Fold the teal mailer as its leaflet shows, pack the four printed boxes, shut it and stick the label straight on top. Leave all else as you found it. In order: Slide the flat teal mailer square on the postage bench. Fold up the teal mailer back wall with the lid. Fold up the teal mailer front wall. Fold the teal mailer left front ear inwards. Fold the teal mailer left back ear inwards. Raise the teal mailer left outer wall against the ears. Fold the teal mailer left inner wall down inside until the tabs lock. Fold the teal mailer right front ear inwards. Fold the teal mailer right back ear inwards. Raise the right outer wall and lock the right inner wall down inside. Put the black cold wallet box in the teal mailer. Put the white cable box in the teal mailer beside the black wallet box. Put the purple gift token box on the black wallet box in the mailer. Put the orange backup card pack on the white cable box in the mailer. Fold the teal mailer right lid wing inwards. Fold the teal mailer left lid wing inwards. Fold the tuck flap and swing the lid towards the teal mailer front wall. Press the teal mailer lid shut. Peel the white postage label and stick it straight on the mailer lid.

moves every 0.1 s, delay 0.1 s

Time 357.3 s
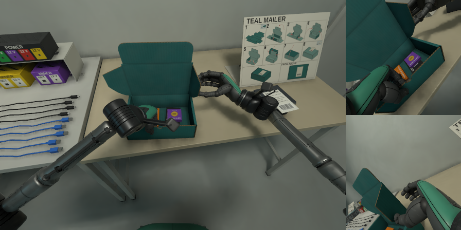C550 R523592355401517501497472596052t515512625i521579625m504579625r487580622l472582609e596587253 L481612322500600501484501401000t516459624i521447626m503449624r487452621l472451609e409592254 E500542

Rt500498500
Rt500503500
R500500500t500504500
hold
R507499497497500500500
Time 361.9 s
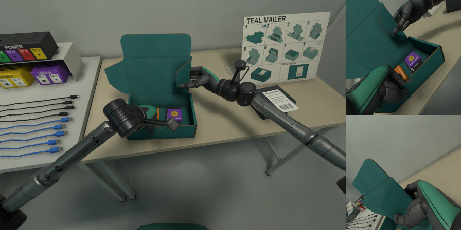C550 R506589362402518497496497600042t515514624i521571625m504570625r487570622l472574609e595578266 L481612322500600501484501401000t515460624i521447626m502450623r487453621l472451609e409592253 E500542

R500501499501501500500i500496500m500495500r500495500l500495500
Ri500496500m500495500r500495500l500495500 Lm502510495
R500501499501500500500i500496500m501500500r500495500l500495500 Lt500463479m499506497
Ri500495500m500501500r500495500l500494500 Lm498505498
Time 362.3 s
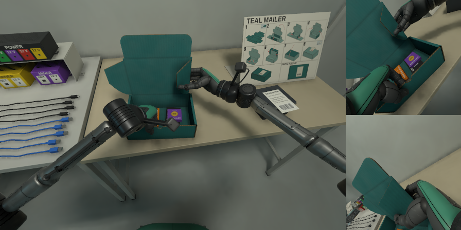C550 R507590361402518498497495600038t515513624i521566625m504565626r487564622l472568609e595579265 L481612322500600501484501401000t515460624i521447626m507449624r487452621l472451609e409592253 E500542

Rt500511499i500497499m500497499r500498499 Lm499506497
Rt502528495i499490497m500492498r501496499 Lm500508496
Rt504541488i499483494m500489496r501494498
Rt504536487i499481492m500489495r501493497
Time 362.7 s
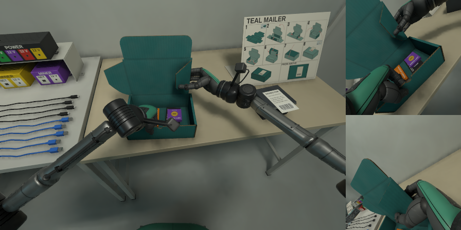C550 R506590361402518497496495600018t516528623i521561624m504561624r488561621l472563609e595579265 L481612322500600501484501401000t515459624i521447626m505449624r487452621l472451609e409592253 E500542

Rt502525489i499481492m501487495r500493497l500498500
R501503500t502520491i499481492m501487496l500493500
R501506500t502521491i500480492m501487496l500492500
Rt502523490i501479492m500486495r501495498l501493500
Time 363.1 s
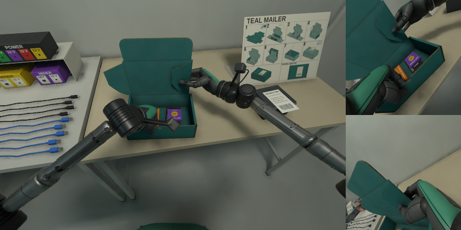C550 R506590361402518498497494600002t517538621i517555623m504556624r487557620l472558610e595580265 L481612322500600501484501401000t515459624i521447626m505449624r487452621l472451609e409592254 E500542

R500506500499500500500t501525488i503478491m500485494r501495498l500496500
Rt501527487i501477490m501484493l501497499
hold
L500500501500500500500
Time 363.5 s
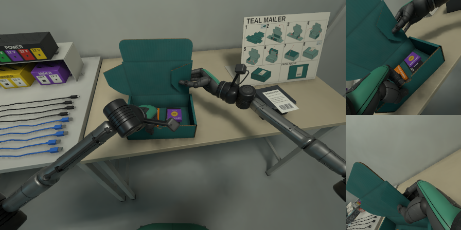C550 R507590362401517498497494600002t518536622i521553624m501553625r488554619l472554610e594581265 L481612322500600501484501401000t515459624i521447626m505449624r487452621l472451609e409592254 E500542

hold
Rt499529486m504485492r500497499l499498499
hold
Lt500468483i498525487
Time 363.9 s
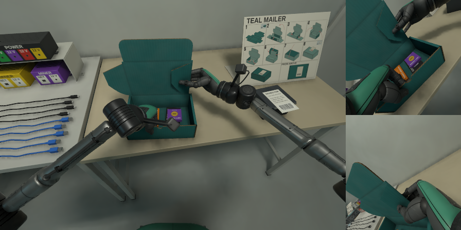C550 R507590362401517498497494600002t518536622i522552625m503553625r488554619l472554609e594581265 L481612322500600501484501401000t515460624i521447626m505449624r487452621l472451609e409592253 E500542

Lt499486495i499511496m500503499r500502499
Lt500501500i500499500m500499500r500499500
Rt498529486m502484491 Lt500501500l500499500
L500501500t500501500i500498500m500498500r500498500l500497500
Lt500501500i500498500m500498500r500497500l500496500
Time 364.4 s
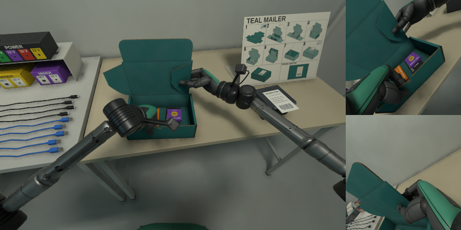C550 R507590362401517498497494600002t518536622i522552625m505553625r488554619l472554609e594580265 L481612322500600501484501401001t515462625i521445626m505448624r487451621l472450609e409592253 E500542

Lt500504500i500495500m500495500r500495500l500495500
Lt500510499i500489499m500490500r500486501l500485500
Rt496529486r501497500l501498500 Lt500515500i500486500m500486501r500482501l500483500
Lt500517500i500484499m500482501r500481500l500480500
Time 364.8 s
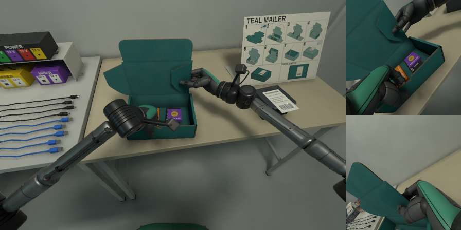C550 R507591362401517498497494600002t518536622i522552625m506553625r488554620l472554609e594580265 L481612322500600501484501401021t515471624i521434626m504437625r487437622l472436609e409592253 E500542

Lt500515500i500486499m500484500r500483499l501484500
Rr500496499 Lt500509500m500489500l501489500
Li500496500l500494500
hold
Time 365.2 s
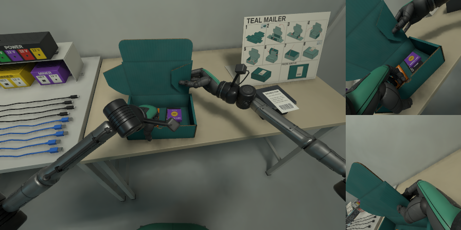C550 R507590362402517498497494600002t518535622i522552624m506552625r488553620l473553609e594580265 L481612322500600501484501401050t515486624i521421625m504421625r487421621l472419610e409592253 E500542

Rt495529486m500484490r500495498l501497499
hold
L500499500
L500486495499500500500
L499470490
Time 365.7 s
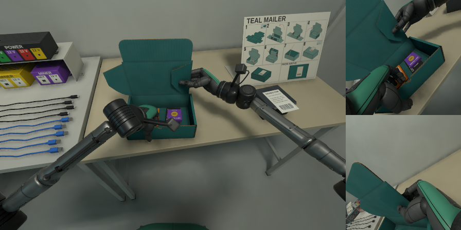C550 R507590362402517498497494600002t518535622i522552624m503552625r487553620l473553609e594580265 L481612322500600500484500401050t515486624i521421625m504421625r487421621l472418610e409592254 E500542

Rt495529487m502483490l501498499 L488463501500500499500
L475465518500500497500
L463471525499500493500
L456477524499499489500
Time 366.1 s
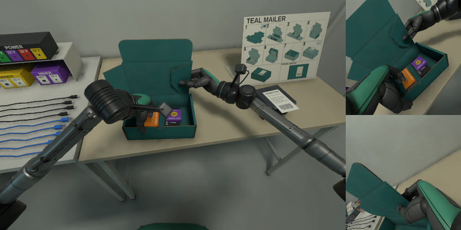C550 R507590362401517498497494600002t517534623i522551624m505552625r487552620l473553609e594580265 L474597325503600500484501401050t515486624i521421625m504421625r487421621l472418610e405588257 E500542

L450483518500499485500
Rt494530486i498481490m500484490r501496499 L448488513500499483500
L447491511500499482500
L448492510499498481500
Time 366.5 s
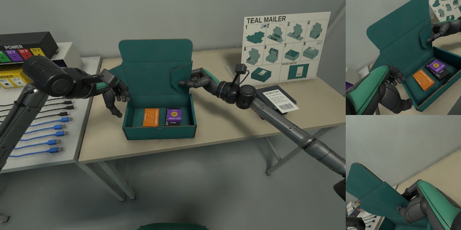C550 R507590362401517498497494600002t517534623i521551624m505551625r488552620l473553609e594580265 L454590332526597500486503401050t515486624i521421625m504421625r487420621l472418610e394584245 E500542

L449493510499498481500
L450493511500498481500
L457490514500498481500
L467486518499499481500
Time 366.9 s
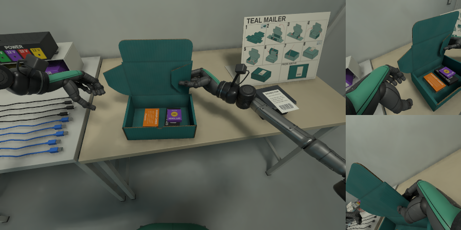C550 R507590362401517498497494600002t516534623i520551624m505551625r488552621l473553609e594580265 L433587337552586500490506401050t515486624i521421625m504421625r487420621l472418610e392584238 E500542

L480482524499499482500
L491480528500498482500
L500485530500498481500
L504491530499498481500
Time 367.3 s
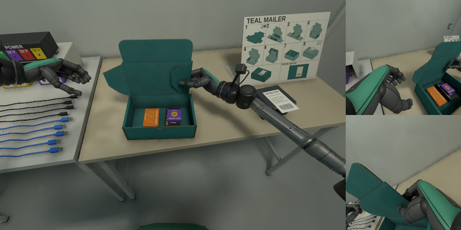C550 R507590362401517498497494600002t516534623i520551624m505551625r488552621l473553609e594580265 L426578347573568501494508401050t515486624i521421625m504421625r487420621l472418610e395584248 E500542

L507501529499498481500
Rt494529486m501484489l500499499 L507510527500498481500
L507519525500498481500
L507524524500498481500
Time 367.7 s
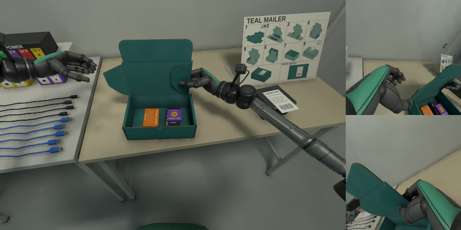C550 R507590362401517498497494600002t516534623i520551624m504551625r488552621l472553609e594580265 L430579359589545502498508400050t515486624i521421625m504421625r487420621l472418610e404587257 E500542

L508526523500498482500
L508526523500498482500
L515517516499498488500
L524505507499499495500
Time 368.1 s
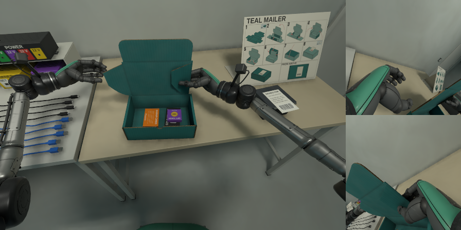C550 R507590362401517498497494600002t515534623i520551624m503551624r488552621l472553608e594580265 L434589369598519504503508400050t515486624i521421625m504421625r487420621l472418610e414589263 E500542

L526499500
Rm502483489l500499500 L522500496
L516501487502500501500
L510501478504500500500
